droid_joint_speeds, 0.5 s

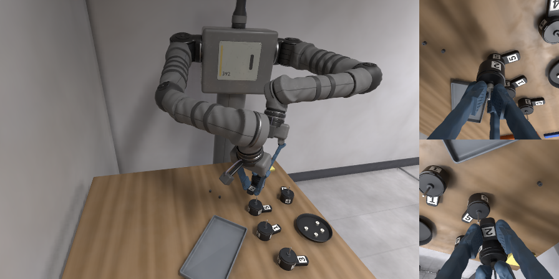R joints 71 9 -65 56 -139 123 41, 590 -15 101, -27 23 -93, -64 -77 0, 21. L joints 85 26 -92 104 -137 86 -152, 561 11 134, 32 -19 -93, 47 88 -2, 9. Camera 1105 -197 560, -87 8 -49, 6 100 4

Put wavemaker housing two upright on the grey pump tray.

[0.00, 0.00, 0.00, 0.00, 0.00, 0.00, 0.00, 1.00, 0.00, 0.00, 0.00, 0.00, 0.00, 0.00, 0.00, 0.79]
